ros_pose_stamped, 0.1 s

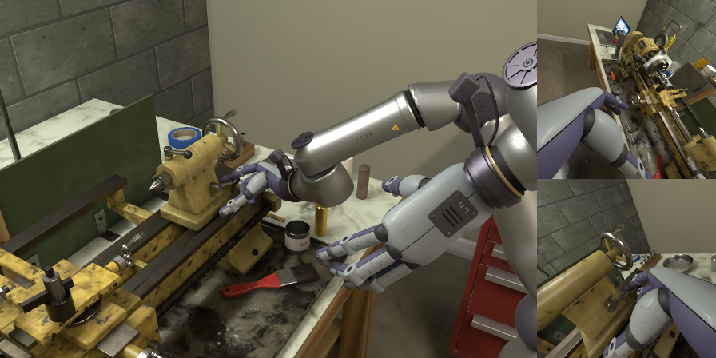R 643 -307 1019, 79 34 -51, 36 -93 -6, 64, tips 17 -9 136, 28 108 138, 6 37 99, -11 31 88. L 310 -10 1249, 62 -51 -60, -33 -86 39, 106, tips 17 12 136, 28 -115 137, 5 -116 138, -18 -116 134. Camera 231 487 1623, 32 -78 -53, -93 -37 -1
right_pose: {position: {x: 0.6434, y: -0.3071, z: 1.0190}, orientation: {x: -0.856, y: -0.146, z: -0.483, w: 0.116}}
right_gripper: {position: 0.0644}
right_thumb: {thumb_x: 0.0168, thumb_y: -0.0088, thumb_z: 0.1363}
right_index: {index_x: 0.0277, index_y: 0.1076, index_z: 0.1384}
right_middle: {middle_x: 0.0055, middle_y: 0.0367, middle_z: 0.0990}
right_ring: {ring_x: -0.0109, ring_y: 0.0307, ring_z: 0.0882}
left_pose: {position: {x: 0.3100, y: -0.0097, z: 1.2490}, orientation: {x: 0.890, y: -0.080, z: 0.371, w: 0.252}}
left_gripper: {position: 0.1056}
left_thumb: {thumb_x: 0.0165, thumb_y: 0.0121, thumb_z: 0.1357}
left_index: {index_x: 0.0284, index_y: -0.1149, index_z: 0.1373}
left_middle: {middle_x: 0.0055, middle_y: -0.1156, middle_z: 0.1378}
left_ring: {ring_x: -0.0176, ring_y: -0.1161, ring_z: 0.1338}

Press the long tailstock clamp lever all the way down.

right_pose: {position: {x: 0.6421, y: -0.3065, z: 1.0200}, orientation: {x: -0.857, y: -0.141, z: -0.482, w: 0.120}}
right_gripper: {position: 0.0626}
right_thumb: {thumb_x: 0.0167, thumb_y: -0.0095, thumb_z: 0.1364}
right_index: {index_x: 0.0277, index_y: 0.1046, index_z: 0.1394}
right_middle: {middle_x: 0.0055, middle_y: 0.0371, middle_z: 0.0991}
right_ring: {ring_x: -0.0110, ring_y: 0.0310, ring_z: 0.0879}
left_pose: {position: {x: 0.3100, y: -0.0098, z: 1.2490}, orientation: {x: 0.890, y: -0.080, z: 0.371, w: 0.252}}
